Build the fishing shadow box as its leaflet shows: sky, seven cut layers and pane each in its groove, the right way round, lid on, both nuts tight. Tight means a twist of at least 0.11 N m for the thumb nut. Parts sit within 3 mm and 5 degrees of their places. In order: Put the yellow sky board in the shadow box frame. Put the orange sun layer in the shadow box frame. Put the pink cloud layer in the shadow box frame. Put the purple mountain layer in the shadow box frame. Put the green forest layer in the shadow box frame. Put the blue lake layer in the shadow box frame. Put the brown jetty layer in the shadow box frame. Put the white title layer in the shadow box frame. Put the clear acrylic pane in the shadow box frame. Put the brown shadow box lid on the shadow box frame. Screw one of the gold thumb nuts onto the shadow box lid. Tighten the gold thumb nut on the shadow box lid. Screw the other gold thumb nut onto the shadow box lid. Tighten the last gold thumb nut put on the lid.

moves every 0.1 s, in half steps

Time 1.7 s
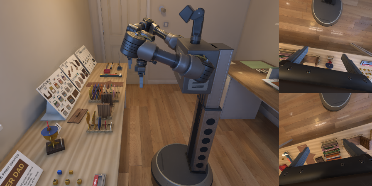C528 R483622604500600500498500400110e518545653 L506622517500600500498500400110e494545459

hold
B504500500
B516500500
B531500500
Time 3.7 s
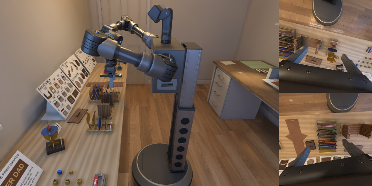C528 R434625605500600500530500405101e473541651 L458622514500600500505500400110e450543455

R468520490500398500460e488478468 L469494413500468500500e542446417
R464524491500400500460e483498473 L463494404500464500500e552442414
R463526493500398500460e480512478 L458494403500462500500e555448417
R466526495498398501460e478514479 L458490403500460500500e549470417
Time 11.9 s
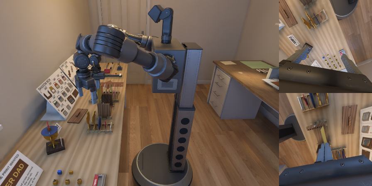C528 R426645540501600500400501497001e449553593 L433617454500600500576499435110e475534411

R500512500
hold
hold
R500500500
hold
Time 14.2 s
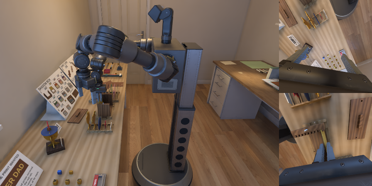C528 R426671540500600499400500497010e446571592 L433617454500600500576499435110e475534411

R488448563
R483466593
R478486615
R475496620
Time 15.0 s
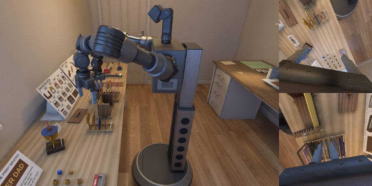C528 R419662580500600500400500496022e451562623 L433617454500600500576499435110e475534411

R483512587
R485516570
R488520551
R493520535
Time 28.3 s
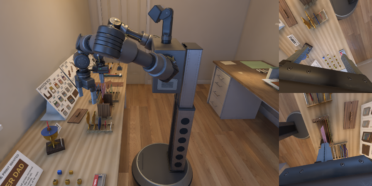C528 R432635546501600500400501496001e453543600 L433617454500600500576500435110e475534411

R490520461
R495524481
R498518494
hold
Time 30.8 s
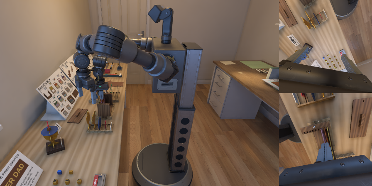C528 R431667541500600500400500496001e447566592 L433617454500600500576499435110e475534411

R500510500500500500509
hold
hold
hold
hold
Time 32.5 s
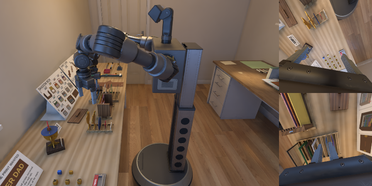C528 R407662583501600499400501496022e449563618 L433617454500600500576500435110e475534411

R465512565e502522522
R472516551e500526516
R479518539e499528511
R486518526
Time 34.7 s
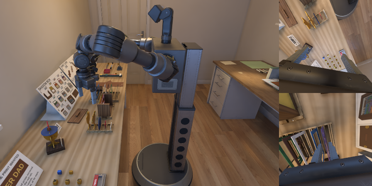C528 R400672596500600500400500496021e449573622 L433617454500600500576499435110e475533411

hold
hold
hold
hold
hold
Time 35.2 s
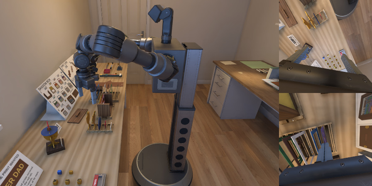C528 R400672596500600500400500496001e449573622 L433617454500600500576499435110e475533411

R500470500
R500440500
R500406500
R502394501
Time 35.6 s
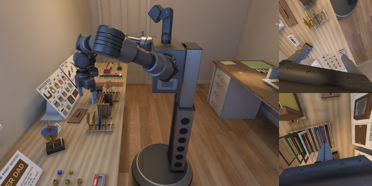C528 R400659596500600500400500496001e450566623 L433617454500600500576499435110e475533411

R503382497
R507384488
R523400461
R541426434
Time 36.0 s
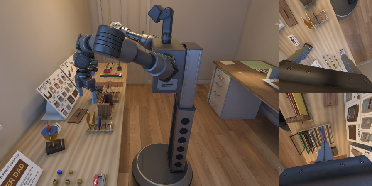C528 R403639591499600500400499496001e453552623 L433617454500600499576499435110e475533411

R555460409
R561482399
R563498395
R562500397
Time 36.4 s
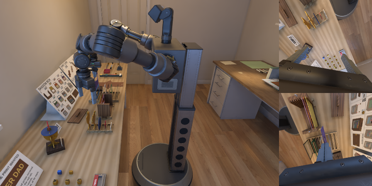C528 R415635572499600500400499496001e453547618 L433617454500600500576499435110e475533411

R563502395e491494442
R562500395e498478430
R559500400e500478430
R555500409
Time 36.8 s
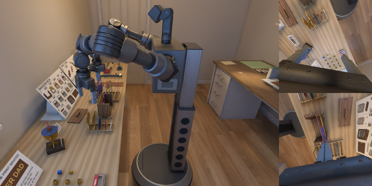C528 R425635554499600500400499496001e453544605 L433617454500600499576499435110e475534411

R548506423
R536512441
R523520463
R511524480
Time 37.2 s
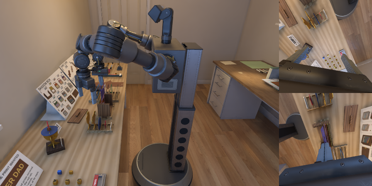C528 R432637541500600500400500496001e452546596 L433617454500600500576499435110e475534411

R504518493
hold
hold
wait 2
R502506501
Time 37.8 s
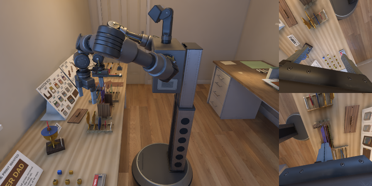C528 R433639540500600500400500496001e451547595 L433617454500600500576499435110e475534411

R502514501
R502518501
R500516500
R500516500
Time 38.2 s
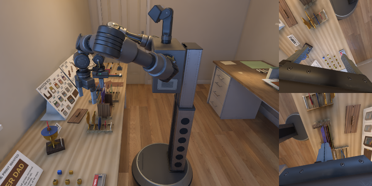C528 R433642541500600500400500496001e450549595 L433617454500600500576499435110e475534411

R500518500
hold
hold
R500500500
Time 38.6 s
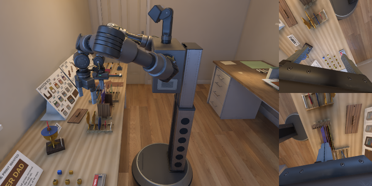C528 R433645540500600500400500496001e450551595 L433617454500600500576499435110e475534411

hold
hold
R500530500
R500560500
R502586499
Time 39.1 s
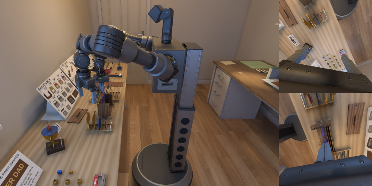C528 R433652540500600500400500496001e449555594 L433617454500600500576500435110e475534411

R500590500
R501578502
R501558502
R500534500
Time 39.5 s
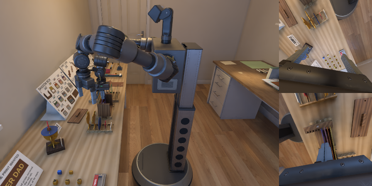C528 R433666541500600500400500496001e446566593 L433617454500600500576499435110e475534411

R502520499500500500514
R500508500500500500509
hold
hold
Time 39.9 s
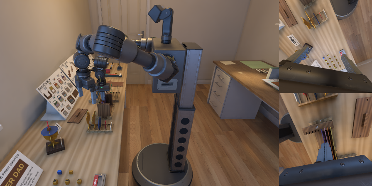C528 R433668540500600500400500496001e446568592 L433617454500600500576499435110e475534411

hold
hold
hold
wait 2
R503478518
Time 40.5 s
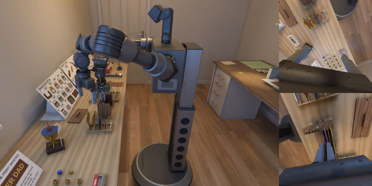C528 R433668540500600500400500496010e446568592 L433617454500600500576499435110e475534411

R504460540500500500512
R505462575
R507480599e509472591
R507494616
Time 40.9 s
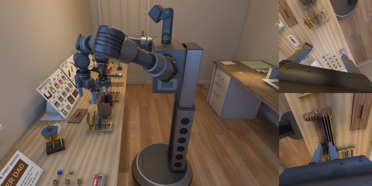C528 R434662553500600500400500496022e447562605 L433617454500600500576500435110e475534411

R508498618
R510500617
R510500617
R508502610
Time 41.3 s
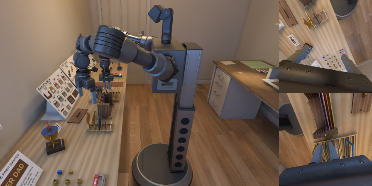C528 R436662576500600500400500496022e452561626 L433617454500600500576499435110e475534411

R507506599
R506512585e530500567
R506518569
R504520548
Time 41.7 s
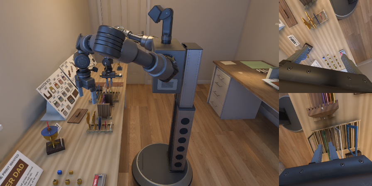C528 R438664593500600500400500496022e458561640 L433617454500600500576499435110e475534411

R502518532
R500512515
R502506506
hold
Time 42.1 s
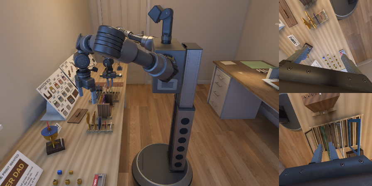C528 R438667598500600500400500496022e460563644 L433617454500600500576499435110e475534411

hold
hold
R499514498
R499526498e494530502
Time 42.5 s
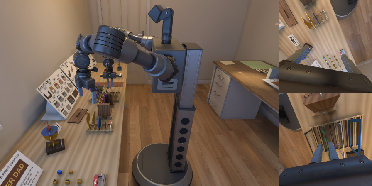C528 R438668598500600500400500496022e459563644 L433617454500600500576500435110e475534411

R500530500e498536507
R498520501e500530508
R501512502
hold
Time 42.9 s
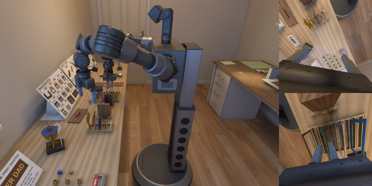C528 R438672598500600500400500496022e459569644 L433617454500600500576499435110e475534411

hold
R500500500500500500478
hold
R500500500
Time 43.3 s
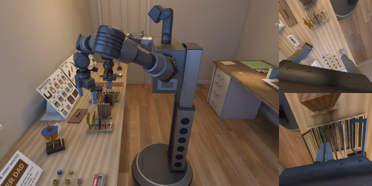C528 R438672598500600500400500496002e459569644 L433617454500600500576499435110e475534411

hold
hold
hold
R500472500
R500444500
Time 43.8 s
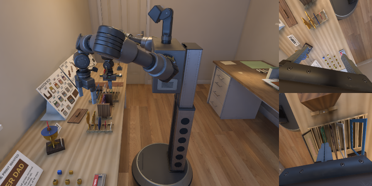C528 R438671598500600500400500496001e459569645 L433617454500600500576499435110e475534411

R500414500
R502402499
R501392498
R500390492e522422498
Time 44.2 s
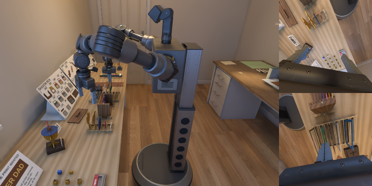C528 R438652598500600500400500496001e463557647 L433617454500600500576499435110e475534411

R498398468
R497416441
R498448412
R495476394
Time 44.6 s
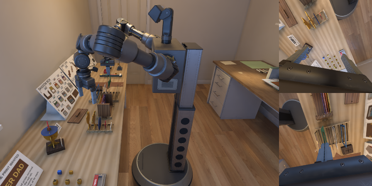C528 R437635588500600500400500496001e463545639 L433617454500600499576499435110e475534411

R494496384
R495500386
R497500387e471494398
R497500387
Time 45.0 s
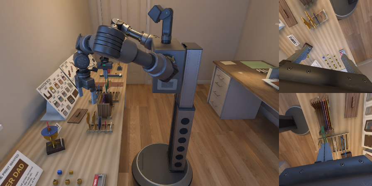C528 R436635565501600500400501496001e455544619 L433617454500600499576499435110e475534411

R499500393
R498502405
R496506422
R496512439
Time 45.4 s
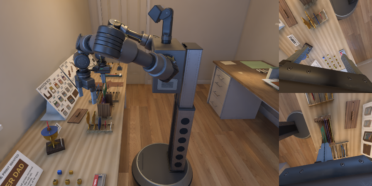C528 R436635546501600500400501496001e452545601 L433617454500600500576499435110e475534411

R498520461
R501524481
R500518494
hold
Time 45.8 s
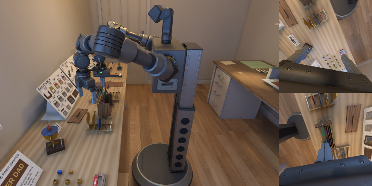C528 R435639540500600500400500496001e451548596 L433617454500600500576499435110e475534411

hold
hold
hold
R501506502
R501514504
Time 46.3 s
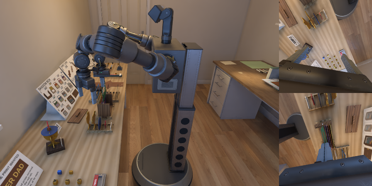C528 R435639540500600500400500496001e451548596 L433617454500600500576499435110e475534411

R501518504
R501516502
R500516500
R500518500
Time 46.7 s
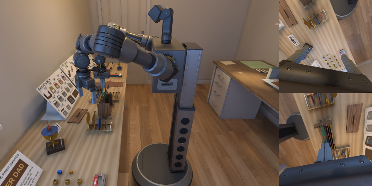C528 R435643541500600500400500496001e450550596 L433617454500600500576499435110e475534411

hold
hold
R500500500
hold
hold
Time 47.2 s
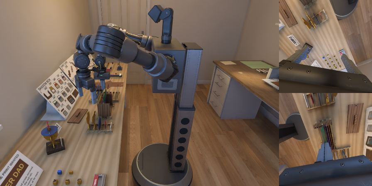C528 R435645541500600500400500496001e450552596 L433617454500600500576499435110e475534411

R502530499
R502560499
R500586500
R498590501
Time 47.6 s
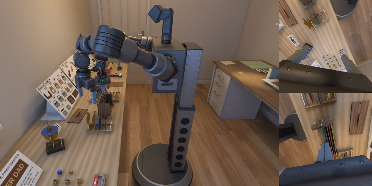C528 R435657541501600500400501496001e448559595 L433617454500600500576499435110e475534411

R500578500
R502560501
R502534499
R501520502499500502514
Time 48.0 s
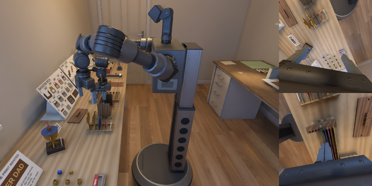C528 R435667541500600500400500496001e446568593 L433617454500600500576499435110e475534411

R500508500498500501509
hold
R500500500500500500500
hold
hold
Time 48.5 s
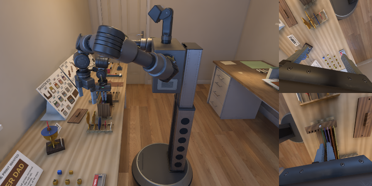C528 R435668541500600500400500496010e446569593 L433617454500600500576499435110e475534411

R493478514
R483462531500500500512
R470462558
R463478580e506474563
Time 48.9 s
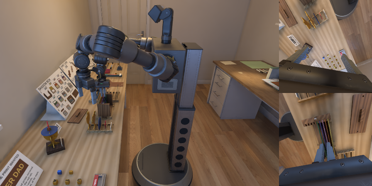C528 R432663548500600500400500496017e447565599 L433617454500600500576500435110e475534411

R454490595
R451498597
R450500600
R451500599
